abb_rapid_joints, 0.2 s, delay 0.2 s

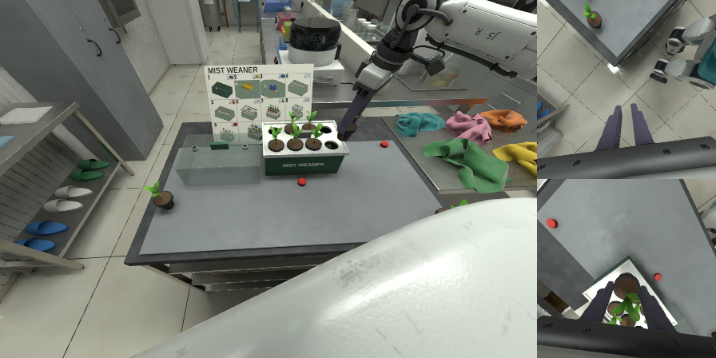R joints 110 73 -101 95 -83 89 -3, 474 -424 215, 15 7 -99, -42 91 1, 55. L joints 105 81 -72 123 111 -115 -10, 311 360 291, 0 0 -100, -84 -54 -1, 20. Torso joints 367. Base. Head -23 52. Camera 140 -29 529, 57 -24 -78, -39 -92 0
T_ROB_R: MoveAbsJ [110.3,73.5,-100.7,94.9,-82.6,88.7,-3.3], vmax, fine, tool0;
T_ROB_R: g_MoveTo 55.0;
T_ROB_L: MoveAbsJ [104.7,80.8,-72.1,123.1,110.8,-115.3,-9.7], vmax, fine, tool0;
T_ROB_L: g_MoveTo 19.7;
Set_torso [366.8];
Set_base [0.0,0.0,0.0];
Set_head [-22.7,51.5];

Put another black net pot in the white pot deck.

T_ROB_R: MoveAbsJ [110.4,69.4,-103.0,90.9,-81.9,85.8,-3.7], vmax, fine, tool0;
T_ROB_R: g_MoveTo 52.6;
T_ROB_L: MoveAbsJ [104.6,80.8,-72.1,123.1,110.7,-115.2,-9.8], vmax, fine, tool0;
Set_head [-22.6,51.5];
